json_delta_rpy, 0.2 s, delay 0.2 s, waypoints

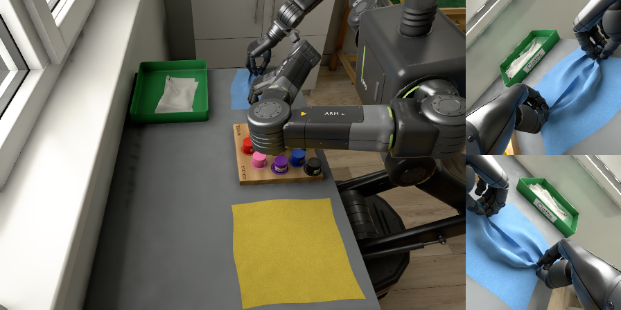R 367 -352 16, 0 0 -100, 98 20 0, 0, tips 17 40 123, 23 54 126, 4 54 125, -13 49 122, -28 50 109. L 362 -168 14, -1 0 -100, -98 22 1, 0, tips 17 -47 120, 21 -61 124, 4 -59 124, -12 -59 122, -28 -61 109. Base. Camera 476 671 687, -1 -67 -74, -100 1 0

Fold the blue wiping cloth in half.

{"right": {"position": {"x": -0.4, "y": 1.4, "z": -1.8}, "rotation": {"roll": 0.5, "pitch": 0.3, "yaw": -0.1}, "thumb": {"thumb_x": 1.9, "thumb_y": 30.4, "thumb_z": -15.4}, "index": {"index_x": -3.1, "index_y": -19.6, "index_z": -9.5}, "middle": {"middle_x": 1.2, "middle_y": -8.9, "middle_z": -4.9}, "ring": {"ring_x": 0.8, "ring_y": 0.0, "ring_z": -0.7}, "little": {"little_x": 0.1, "little_y": 0.0, "little_z": 0.0}}, "left": {"position": {"x": 1.6, "y": -0.9, "z": -0.1}, "rotation": {"roll": 0.7, "pitch": -0.4, "yaw": 0.0}, "thumb": {"thumb_x": 1.7, "thumb_y": -19.1, "thumb_z": -8.9}, "index": {"index_x": -1.1, "index_y": 16.8, "index_z": -5.5}, "middle": {"middle_x": 0.5, "middle_y": 8.3, "middle_z": -2.8}, "ring": {"ring_x": 0.0, "ring_y": 4.0, "ring_z": 0.0}, "little": {"little_x": -0.1, "little_y": 3.5, "little_z": 0.0}}, "base": {"forward": 0.0, "left": 0.3, "turn_left": 0.0}}
